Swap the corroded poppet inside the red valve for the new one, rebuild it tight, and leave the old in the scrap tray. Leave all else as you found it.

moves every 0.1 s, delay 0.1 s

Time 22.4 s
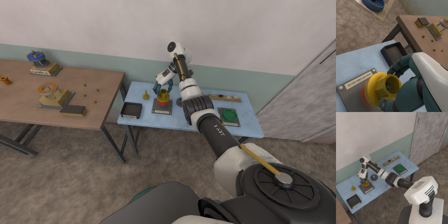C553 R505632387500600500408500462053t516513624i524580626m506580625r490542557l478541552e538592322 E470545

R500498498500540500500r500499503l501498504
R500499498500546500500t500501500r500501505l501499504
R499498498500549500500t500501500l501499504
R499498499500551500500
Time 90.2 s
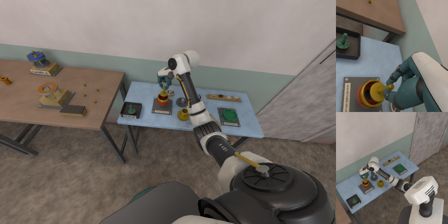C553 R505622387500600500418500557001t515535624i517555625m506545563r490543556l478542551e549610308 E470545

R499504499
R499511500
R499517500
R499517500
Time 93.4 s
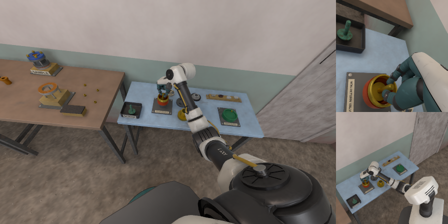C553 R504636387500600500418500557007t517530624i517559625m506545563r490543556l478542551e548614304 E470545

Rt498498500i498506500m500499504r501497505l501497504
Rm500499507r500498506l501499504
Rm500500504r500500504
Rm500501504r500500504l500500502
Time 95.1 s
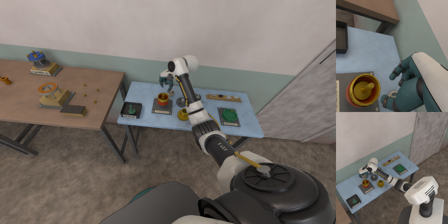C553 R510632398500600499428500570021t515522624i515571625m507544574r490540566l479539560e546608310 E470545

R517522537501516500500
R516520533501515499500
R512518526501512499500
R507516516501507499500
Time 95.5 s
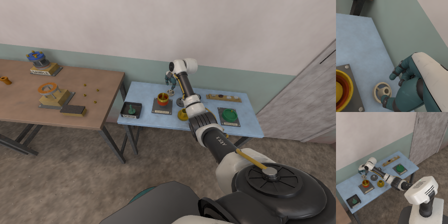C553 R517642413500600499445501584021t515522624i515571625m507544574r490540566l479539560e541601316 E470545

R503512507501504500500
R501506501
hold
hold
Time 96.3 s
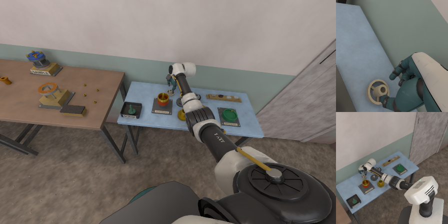C553 R518650416500600500450500586021t515522624i515571625m507544574r490540566l479539560e539600317 E470545

R500516498
R499508499
hold
hold
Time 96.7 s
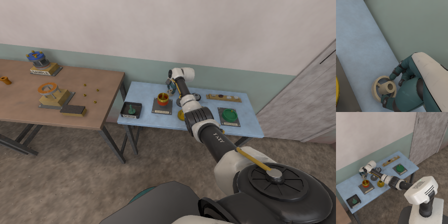C553 R518655416500600500450500586021t515522624i515571625m507544574r490540566l479539560e538599317 E470545

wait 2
R500498498
Rt500504500i500496500
R501498497
Rt500504500i500496500
Rt500503500i500496500
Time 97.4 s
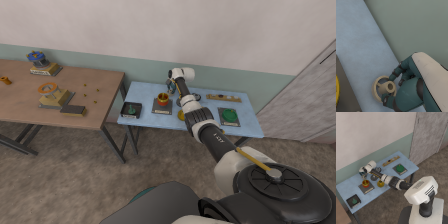C553 R518655416500600500450500586015t515526624i516568625m507544574r490540566l479539560e539600317 E470545

Rt500503500i500496500
Rt500503500i500496500
Rt500503500i500495500
Rt500499500i500499500
Rt500506499i500494498m500500499r500500499l500500499
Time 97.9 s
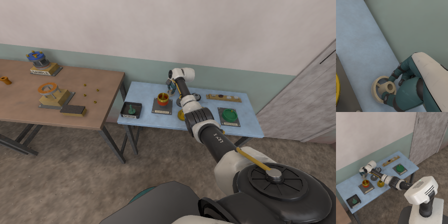C553 R518655416500600500450500586011t515528624i515564626m507544574r490540566l479539560e539600317 E470545

Rt501513497i502488496m500500497r500500497l500500497
Rt501517495i502485495l501500497
Rm500500497r500500497
R500492498t501517495i502484495m500500497r500500497l501501497
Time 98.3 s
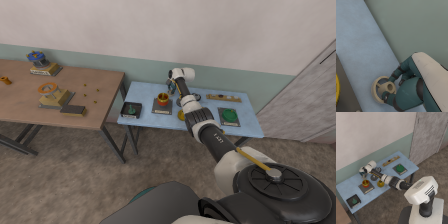C553 R518655416500600500450500586009t515530624i515563625m507544571r490540563l479539557e539600317 E470545

R500483498t501516495m500500497
R500472499m500500497r500500497l500500498
R499462498i503483494m500500497r500500497l500500498
R498456495
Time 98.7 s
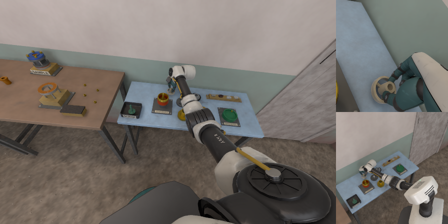C553 R518647416500600500450500586009t515530624i515563625m507544568r490540560l479539554e540600316 E470545

R496455489m500500497r500501497l500501498
R492459480
R487463470
R482469461m500501498r499501499l500501499
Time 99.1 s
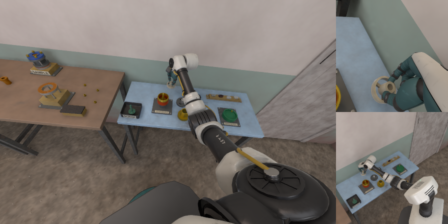C553 R515628409500600500450500586009t515530624i515562625m507544564r491541557l479540552e543604314 E470545

R479478455
R480484455
R482488459r500502499
R486493470
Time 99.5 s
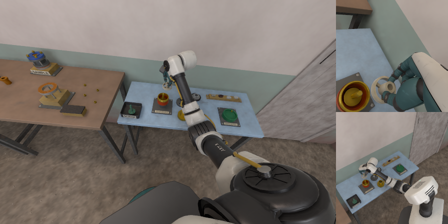C553 R508622393500600501450499586009t515530624i515562625m507545563r490542556l478541551e543612305 E470545

R491500482
R496503491
hold
R499499498
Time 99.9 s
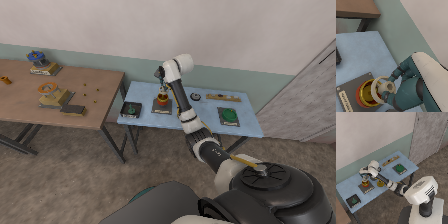C553 R505622386500600500450500586009t515530624i515562625m507545563r490543556l478541551e542615302 E470545

hold
hold
R498502499
R498506500
R498511500
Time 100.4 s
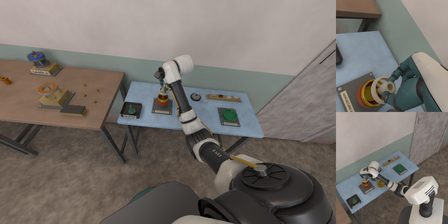C553 R505624387500600500450500586009t515530624i515562625m507545563r490543556l478541551e541615302 E470545

R499514500
R500515499
R500513498
R500507498
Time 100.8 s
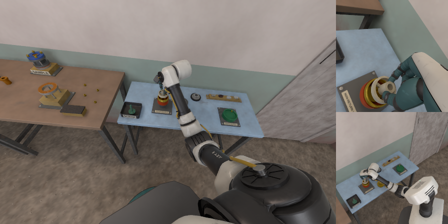C553 R505630387500600500450500586009t515530624i515562625m507545563r490543556l478541551e542617300 E470545

R500502499
hold
hold
hold
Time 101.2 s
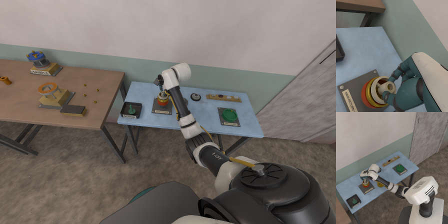C553 R505631387500600500450500586009t515530624i515562625m507545563r490543556l478541551e542618299 E470545

hold
R499499499
R500501499
R500503498
R500503498
R499503499
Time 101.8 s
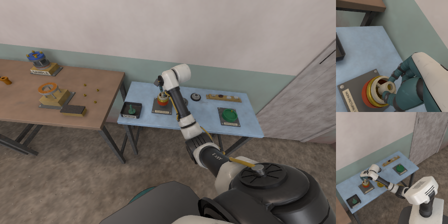C553 R505633387500600500450500586009t515530624i515562625m507545563r490543556l478541551e542618299 E470545

R499503499
R500503499
R500503499
R500503499
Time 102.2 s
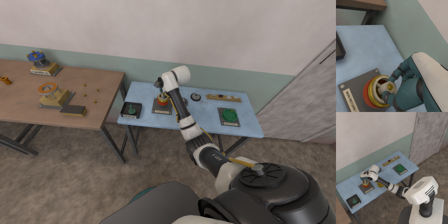C553 R505635387500600500450500586009t515530624i515562625m507545563r490543556l478541551e542618298 E470545

R499504498
R499504498
R500504499
R500505499
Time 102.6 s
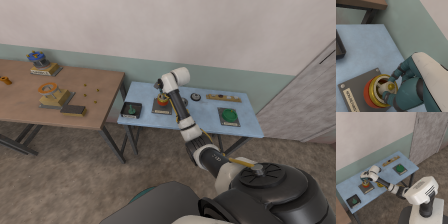C553 R505636387500600500450499586009t515530624i516562625m507545563r490543556l478541551e542619298 E470545

R500498499
hold
hold
hold
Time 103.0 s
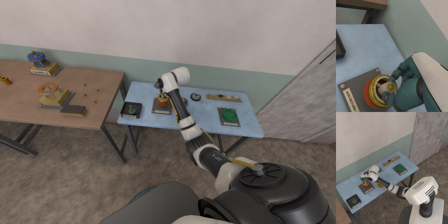C553 R505636387500600500450500586009t515529624i516562625m507545563r490543556l478541551e542619298 E470545

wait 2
Rt501510498i501491498
Rt500501500i500499500
Rt500498500i500502500
Rt500496500i500504500
Rt500493500i500507500m500500502r500499502l500499502
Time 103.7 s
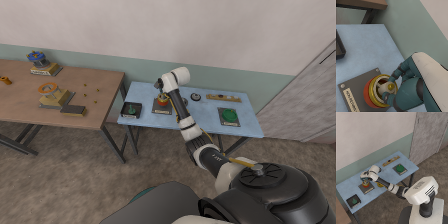C553 R505636387500600500450500586012t515528624i515564625m507545563r490543556l478541551e542619298 E470545

Ri500507500m500499506r500498504l500499503
Rt500497500r500497505
Rm499500506r500499506l501499505
Rm499500506
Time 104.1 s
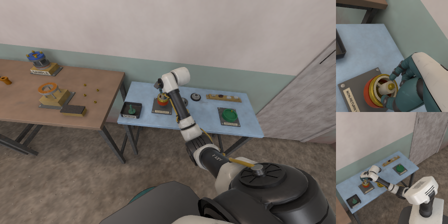C553 R505636387500600500450500586021t515522624i515571625m507544568r490540560l478540554e542619298 E470545

Rr500500504l500500503
Rl500500502
Rr500500502
Rm500500501r500500501
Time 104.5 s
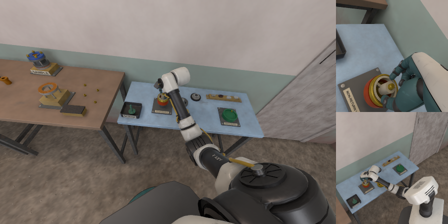C553 R505636387500600500450500586021t515522624i515572625m506544573r490540566l478539559e542619298 E470545

R499495498l500500501
R499490498
R500483499
R500477499
R500476499
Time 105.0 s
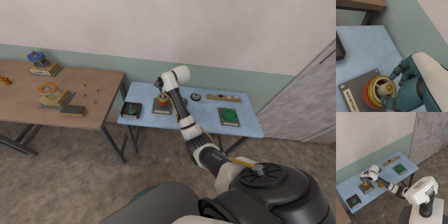C553 R505630387500600500450500586021t515522624i515572625m506544574r490540566l478539559e542617299 E470545

R500481499
R500487499
R500492499
hold
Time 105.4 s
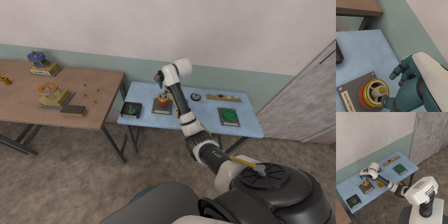C553 R505625387500600500450500586021t515522624i515572625m506544574r490540566l478539559e541616301 E470545

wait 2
Rt500497501i500504501m500500503
Rt500488502i501515502m499502518
Rt500476501i503522501m498522541
Rt500472498i505524499m499547546
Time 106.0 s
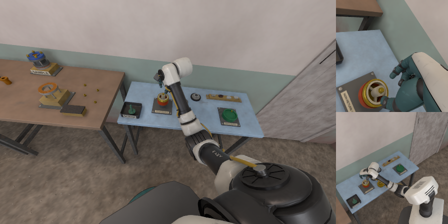C553 R505625387500600500450500586034t515514626i516583627m505544586r490540566l478539559e541616301 E470545

Rt500478497i504517498m500558530
Ri505511497m502536509
Rm502520500
hold
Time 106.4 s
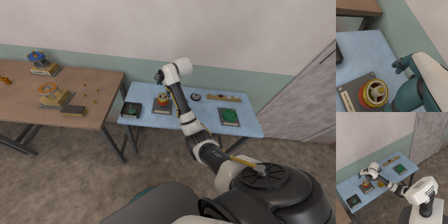C553 R505625387500600500450500586096t515488623i522602625m506600626r490540566l478539559e541616301 E470545

hold
hold
R506500496500493500500t500508502i501498500m500496500
R512501492500486500500t500516502i501491500m500488500
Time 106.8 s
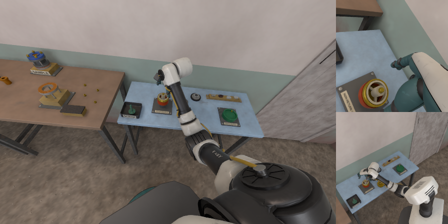C553 R505625387500600500449500586096t515488623i523602626m506606626r490540566l478539559e543616302 E470545

R517501490500483500500t500515501
R518501489500482500500t500510500i500495499m500489500
R518502489500481500500t500509499i500493499m500489499
R517502489500481500500t500509500i500490500m500489500
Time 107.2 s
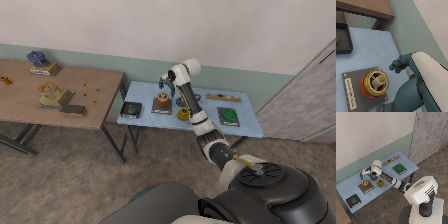C553 R512627383500600500429500570072t515505625i524592626m506592626r490540566l478539559e559614302 E470545

R517502490500481500500t500505500i500490500m500494500
R518501490500481501500t500504500i500496500m500495500
R518501489500481501500t501500500i500501500m500499500
R518501489500482500500t501506499i500498499m500496499r500500499l501500499
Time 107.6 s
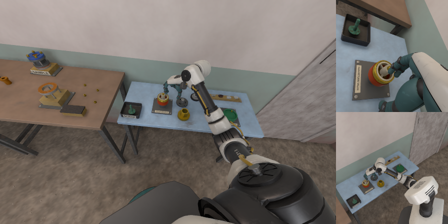C553 R520628379500600500412500548055t515512625i524582626m506583625r490540566l478539559e574608302 E470545

R518502489500482500500t500501500m500499500r499500500l501500500
R517502490500481500500t500508499i500494499m500495499r500500498l500500499
R518502489499481500500t499498500i500500501m500500501r500500501l500500501
R518502489499481500500
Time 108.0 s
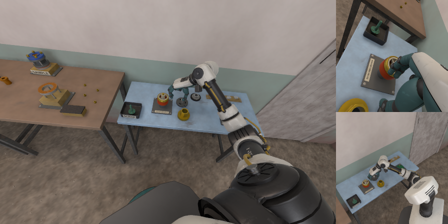C553 R528630374500600500402500519046t515517624i524578625m506579625r490540565l479539559e583601302 E470545

R518503489500481500500i500502500m500502500r500500501
R517505489500481500500
R517512490500482500500
R515518491500484500500
